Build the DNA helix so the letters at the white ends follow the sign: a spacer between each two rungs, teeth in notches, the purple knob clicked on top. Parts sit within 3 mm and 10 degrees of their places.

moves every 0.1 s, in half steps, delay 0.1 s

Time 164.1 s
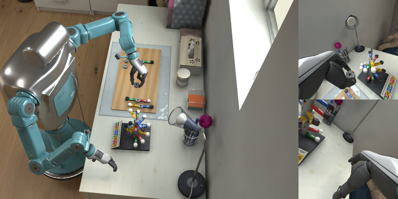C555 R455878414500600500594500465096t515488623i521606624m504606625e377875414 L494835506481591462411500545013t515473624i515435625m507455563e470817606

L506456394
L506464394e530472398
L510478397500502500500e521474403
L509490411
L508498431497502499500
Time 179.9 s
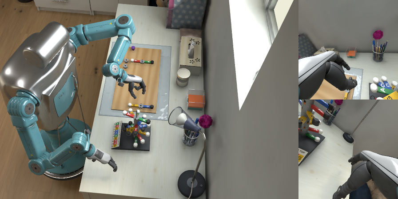C555 R455878414500600500594500465096t515488623i521606624m504606625e377876414 L498850504523590464416500446022t515479624i515427626m506457574e478796578

L527536609501518502500
L522536612501516502500e440536632
L515536613500516500500e424534627
L509536614500518500500
L500536614500518500500
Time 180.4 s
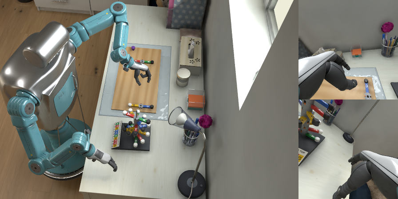C555 R455877414500600500594500465096t515488623i521606624m504606625e377875414 L504859532517591461408500461022t515479624i515427626m506457574e465805613

L491536614500516500500
L481534612500516500500
L472532610500516500500
L459532607500516500500e355542554
L448530602500516500500e354536538
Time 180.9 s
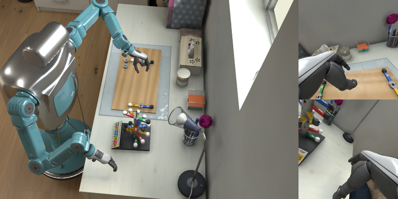C555 R455878414500600500594500465096t515488623i521606624m504606625e377875414 L501868561510590458403500476022t515479624i515427626m506457574e434816638

L440530596500514500500e354524521
L434530593502514499500e363508507
L434532588502514499500
L436538583501512502500
L445548574501510502500e434464492
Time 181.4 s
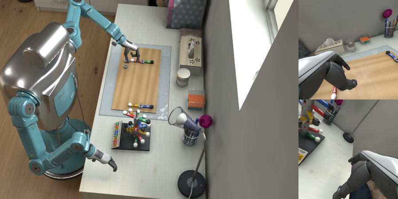C555 R455878414500600500594500465096t515488623i521606624m504606625e378876414 L485876586505590457401501489022t515479624i515427626m506457574e398820643

L453560559500510500500e463474494
L468564538502508499500
L483560515
L494540501
L497518499
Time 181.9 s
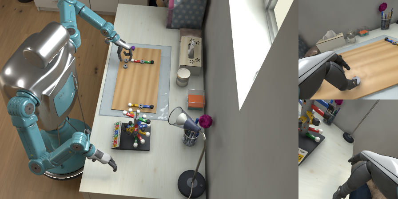C555 R455878414500600500594500465096t515488623i521606624m504606625e378876414 L475890599503591458400501495022t515479624i515427626m506457574e389815642

hold
hold
L502500499
hold
L501502497
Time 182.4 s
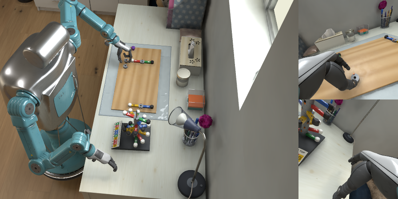C555 R455878414500600500594500465096t515488623i521606624m504606625e378876414 L474893598502591458400501495022t515479624i515427626m506457574e390816642

L501516493
L502530486
L503534487
L500530491t500498500i500504499
L498520496t500496500i500506499
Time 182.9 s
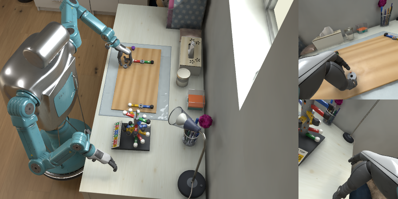C555 R455878414500600500594500465096t515488623i521606624m504606625e378876414 L475898596502591458400500495022t515479624i515427626m506457574e391821642

L500510500t500496500i500506500
Lt500496500
Lt500497500i500504500
Lt500501500i500501500
Lt500494499i501508498m500500499
Lt501486497i502514496m500500497
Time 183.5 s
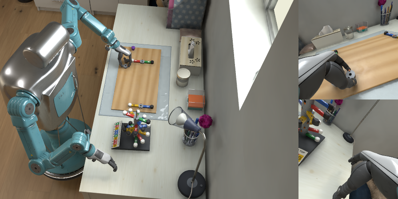C555 R455878414500600500594500465096t515488623i521606624m504606625e378876414 L475900596502591458400500495016t515475624i515433626m506457574e391823642

L500490500t502480495i503519494
L500470500m500500497
L505448491500504500500t502481494i503519494m500500497e496472502
L513434476498508501500t501481494m500500497e508474503
L525432456500514500500m500500497
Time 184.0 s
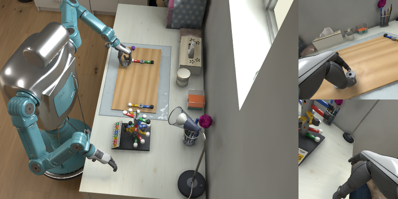C555 R455877414500600500594500465096t515488623i521606624m504606625e378876414 L475895595502591458400500496013t516473624i516435625m507457570e391819642

L538438437500520500500m500500497
L543444421500524500500
L544446414500526500500t502482495m500500497
L541444411500526500500
L535444409499526498500
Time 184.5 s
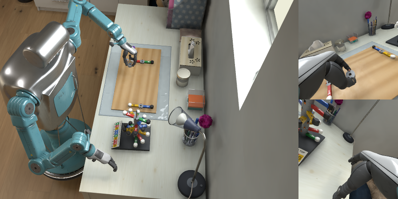C555 R455878414500600500594500465096t515488623i521606624m504606625e377875414 L484879579494591458401500514012t515473624i516435625m507456566e405816643

L530444407497526499500m500499498
L527446406498528501500
L525446405500528500500
L522446404500526500500
L517446403499526498500
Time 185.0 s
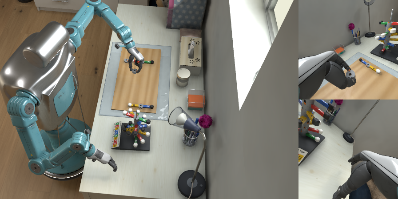C555 R455878414500600500594500465096t515488623i521606624m504606625e377875414 L491864555484591461407500538013t515473624i516435625m507455563e430815639

L515446403499526498500
L514446402500526500500
L512446403500526500500e584470439
L510446402499526498500e577464431
L506446403499526498500
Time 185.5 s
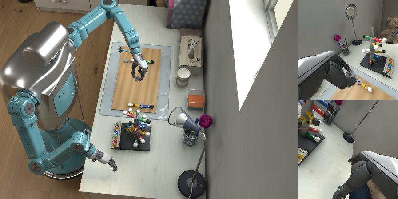C555 R455878414500600500594500465096t515488623i521606624m504606625e377875414 L495850529475591466419500558013t515473624i516435625m507455563e454810625

L505448402498526501500
L504448400498524501500
L504448400500524500500
L504448400499526498500
L505450402499526498500e539470398
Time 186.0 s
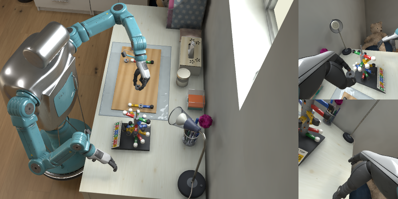C555 R455878414500600500594500465096t515488623i521606624m504606625e377876414 L496837504468591472434500575013t515473624i516435625m507455563e470802604

L505454402500524500500t503481495
L507462401500522500500
L510476399498522501500
L513488413497518499500
L510498435499512498500
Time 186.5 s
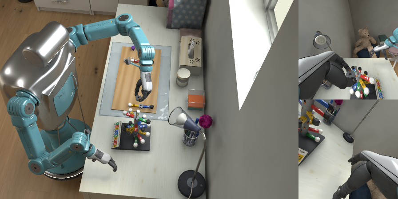C555 R455878414500600500594500465096t515488623i521606624m504606625e377875414 L497826478462591480453500588013t516473624i516435625m507455563e478798575

L508502462
L504502485
hold
hold
hold
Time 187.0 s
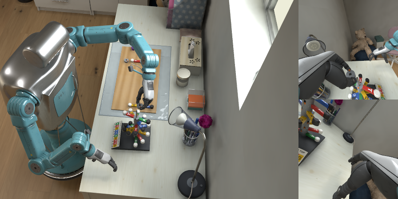C555 R455878414500600500594500465096t515488623i521606624m504606625e377875414 L498826469462591482458500591013t516473624i516435625m507455563e479798564

L491506495500502500500
L482514491
L479520490500502500500
L486520494500502500500
L492520497
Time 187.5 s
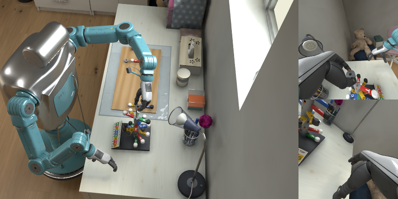C555 R455878414500600500594500465096t515488623i521606624m504606625e377875414 L496828468462591482459500591013t516473624i516435625m507455563e479799564

L497522499e502506504
L500522500e502504504
L500522500e502508504
L499524498e501508502
L500532500
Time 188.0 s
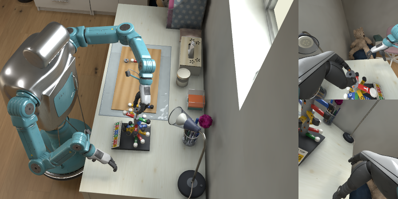C555 R455878414500600500594500465096t515488623i521606624m504606625e378876414 L495834467462591483459500591013t517473624i516435625m507455563e480801565

L500544500
L502552499
L500544500
L500528500
L500518500
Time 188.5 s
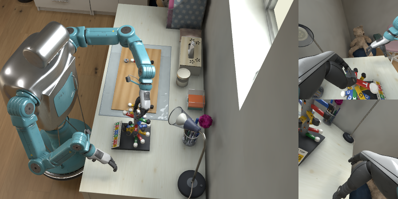C555 R455878414500600500594500465096t515488623i521606624m504606625e377875414 L495844467462591483459500591013t517473624i516435625m507455563e480807566

L500514500
hold
hold
hold
Lt501490498i501509498
Lt499500500i500501500
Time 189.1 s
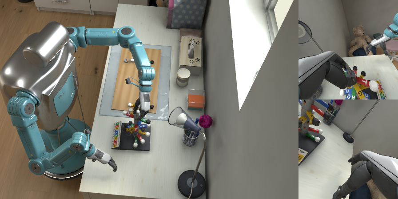C555 R455878414500600500594500465096t515488623i521606624m504606625e377875414 L495847467462591483459500591013t517473624i516435625m507455563e480808566

Lt500501500i500499500
Lt500501500i500499500
Lt500502500i500498500
Lt500502500i500498500
L500502500t500504500i500495500m500501504
Lt499503500m500502507
Lm500502507
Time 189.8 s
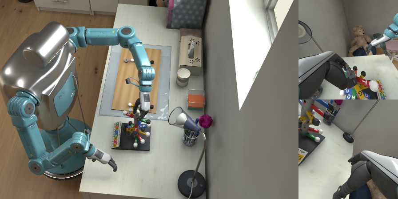C555 R455878414500600500594500465096t515488623i521606624m504606625e377875414 L495847467462591483459500591019t516477625i516430626m507456563e480808566

Li499499500m500500506
L504488503m500499505
L509470505
L524458513
L542458526
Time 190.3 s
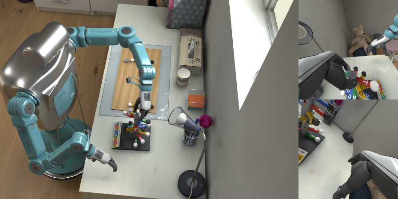C555 R455878414500600500594500465096t515488623i521606624m504606625e377875414 L496845468462591483459500591022t515479625i515427626m507457573e480807566

L550474551
L538498577e500502554
L523518596e495508580
L509526605500498500500e488516597
L504532607e482520598
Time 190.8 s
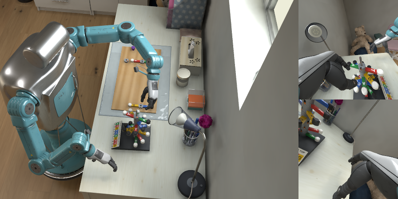C555 R455878414500600500594500465096t515488623i521606624m504606625e377876414 L505841483462591482459501591022t515479625i515427626m507457574e480807576

L501534606e476520592
L499534607501500502500
L499532607
L502534608501498502500
L501534606
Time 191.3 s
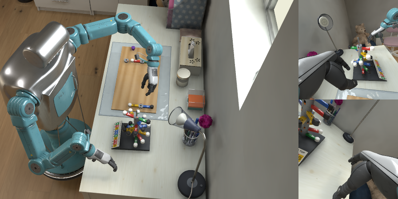C555 R455877414500600500594500465096t515488623i521606624m504606625e377875414 L505849511462591482458501591022t515479625i515427626m507457574e473812600

L501532606
L499532607500500500500e457506561
L502532608500498500500
L502532608
L501532606
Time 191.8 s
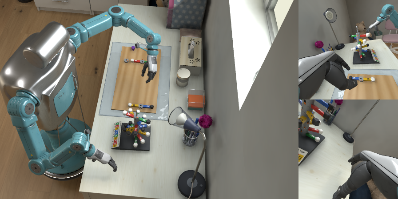C555 R455878414500600500594500465096t515488623i521606624m504606625e377876414 L506858539462591481456501590022t515479625i515427626m507457574e462816618

L501534606502498499500
L501534606
L500534609
L499532607501498502500
L501532606
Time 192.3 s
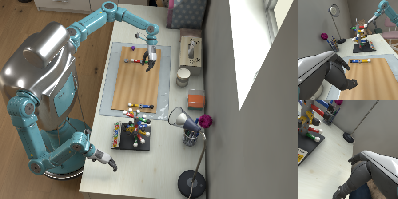C555 R455878414500600500594500465096t515488623i521606624m504606625e377876414 L506866567463591481455501589022t515479625i515427626m507457574e451817628

L501534606
L501536606
L500540600500498500500
L499546592
L497556575
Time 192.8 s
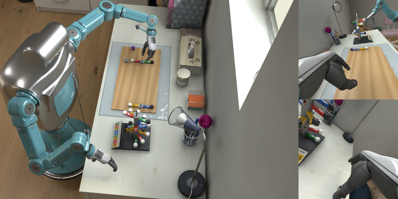C555 R455878414500600500594500465096t515488623i521606624m504606625e377876414 L506875594463591480454501589022t515479625i515427626m507457574e447819630

L495566558e517514485
L494566537
L495554518
L496538504
L497518499
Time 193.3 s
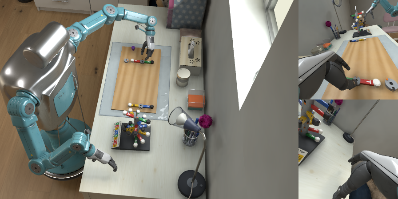C555 R455878414500600500594500465096t515488623i521606624m504606625e377876414 L505891607463591479454501589022t515479625i515427626m507457574e450823627

hold
hold
hold
L494514496
L488530493
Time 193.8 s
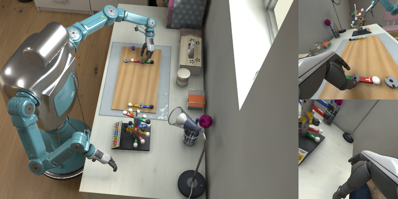C555 R455878414500600500594500465096t515488623i521606624m504606625e377876414 L505893607463591480454501589022t515479625i515427626m507457574e451824627

L488536495
L494530496t500497500i500504500
L497520499t500494500i500506500
L500510500i500506500
Lt499495500i500506500
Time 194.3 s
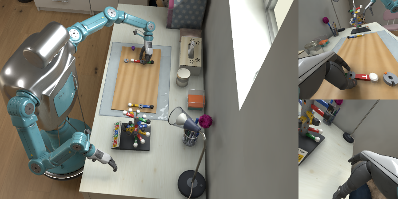C555 R455878414500600500594500465096t515488623i521606624m504606625e377876414 L502900606463591480454501589018t516477625i515430626m507457574e451826627

Lt499500500i500502500
Lt500493498i501509498m500500499
Lt501485496i502515495m500500497
Lt502480494i503519493
L500490500m500500497
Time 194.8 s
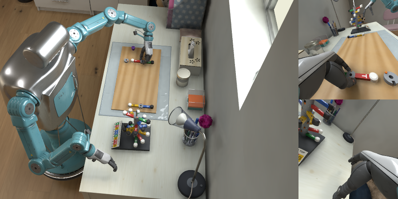C555 R455878414500600500594500465096t515488623i521606624m504606625e377876414 L503901606463591480454501589013t515474624i515435625m507456572e451827626

L500470500t502479494i503519494m500500497
L499446494m500500497
L499432485500498500500m500500497
L500428464500496500500
L499434438500496500500m500500497
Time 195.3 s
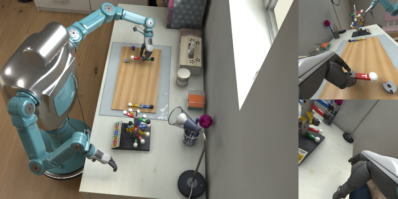C555 R455878414500600500594500465096t515488623i521606624m504606625e377876414 L503889604463591480453500588013t515473624i515435625m507456567e447822630

L498440419500494500500
L499444407500494500500m500500497
L500444404498492501500
L499444402498492501500
L499446402498492501500m500499499
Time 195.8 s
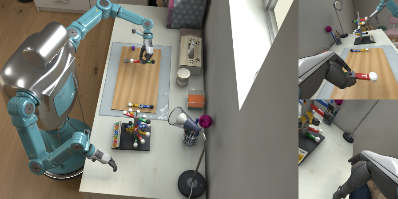C555 R455878414500600500594500465096t515488623i521606624m504606625e377876414 L502874582464591478448500585013t515473624i515434625m507456564e442817633

L499446402500494500500
L500446404500492500500
L499444402498492501500
L497446403498492501500e531490481
L499446402500492500500
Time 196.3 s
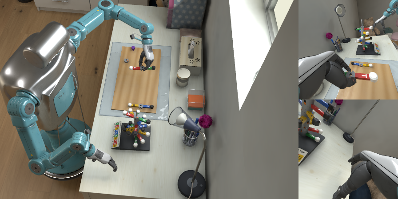C555 R455878414500600500594500465096t515488623i521606624m504606625e377876414 L502860557465591476442500582013t515473624i515434625m507455563e447816631

L500446404500492500500
L500446404498494501500
L499446402497494499500
L499446402499492498500
L497446403500492500500
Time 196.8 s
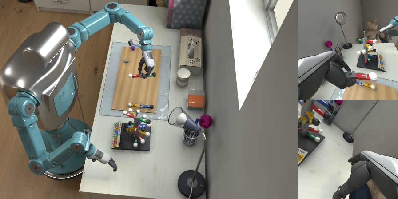C555 R455878414500600500594500465096t515488623i521606624m504606625e378876414 L502846531467591474438500578013t515473624i515434625m507455563e458814621

L498444405498492501500e548472439
L499446402498492501500e545466433
L499450402500492500500
L498458401500492500500
L500464400499494498500
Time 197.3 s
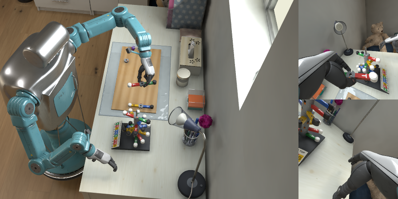C555 R455877414500600500594500465096t515488623i521606624m504606625e377875414 L501832506469591472432500574013t515473624i515434625m507455563e470807605

L499470398499494498500
L499476398499494498500e523470415
L497486399498494501500
L499492402498494501500
L499498416
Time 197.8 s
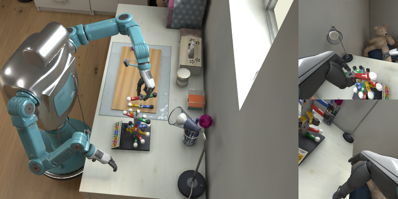C555 R455878414500600500594500465096t515488623i521606624m504606625e377876414 L501826479470590470429500570013t516473624i515434625m507455563e478800582

L499500436499496498500
L500502460
hold
hold
hold
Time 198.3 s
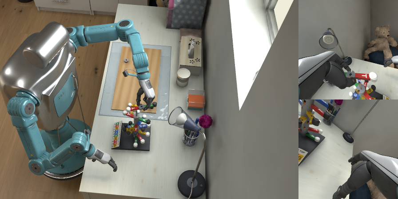C555 R455878414500600500594500465096t515488623i521606624m504606625e377876414 L501826467471591469427500569013t516473624i515434625m507455563e479799569

hold
L488504499
L478510500
L473514500
L475514499
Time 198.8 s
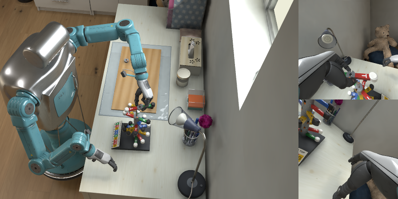C555 R455878414500600500594500465096t515488623i521606624m504606625e377876414 L498827467471591469427501568013t515473624i515434625m507455563e479799570

L481518498
L489520501e500500504
L496522502
L500520500
L500522500
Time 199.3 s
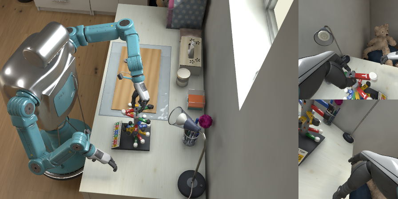C555 R455877414500600500594500465096t515488623i521606624m504606625e377875414 L494832467471591469427501568013t516473624i515434625m507455563e479800571

L500522500
L500532500
L500542500
L500538500
L500524500500498500500
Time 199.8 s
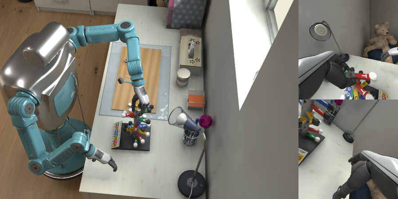C555 R455878414500600500594500465096t515488623i521606624m504606625e377875414 L495840467471591469427500568013t515473624i515434625m507455563e480804572

L500516500
L500514500
hold
hold
hold
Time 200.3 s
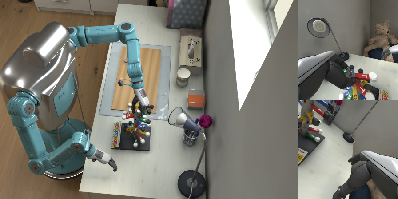C555 R455878414500600500594500465096t515488623i521606624m504606625e377875414 L495844467471591469427500568013t516473624i515434625m507455563e480806572

Lt501490498i502510498
Lt501500500i500501500
Lt500501500i500499500
Lt500502500i500499500
Lt500502500i500498500
Lt500502500i500498500
Lt500504500i500495500m500501504
Lm500502507
Lt499502500m499502507
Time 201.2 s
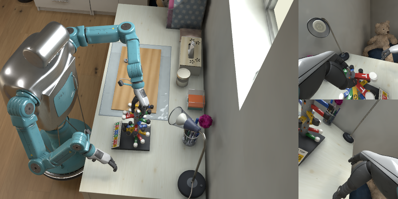C555 R455878414500600500594500465096t515488623i521606624m504606625e377875414 L495844467471591469427500568019t516477624i515430626m507456564e480806572

Lm499500506
L503490501m499499505
L507470505
L518458522
L531458545e494480534
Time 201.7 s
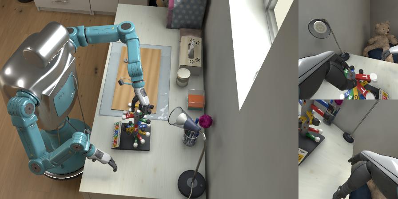C555 R455878414500600500594500465096t515488623i521606624m504606625e377876414 L495841468471590469427500568023t515479624i515427626m506457573e480805572

L532476569500502500500
L519498589500506500500
L502520599500508500500
L491530605500508500500
L483534606502508499500
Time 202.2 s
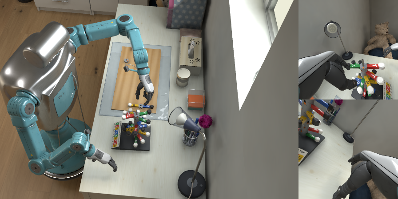C555 R455878414500600500594500465096t515488623i521606624m504606625e377876414 L500837486471591469429501570023t515479624i515427626m506457574e477805588

L481534607503508501500e459518594
L483536606501508502500e451516591
L483536606501508502500
L483534606501508502500
L481534607501508502500
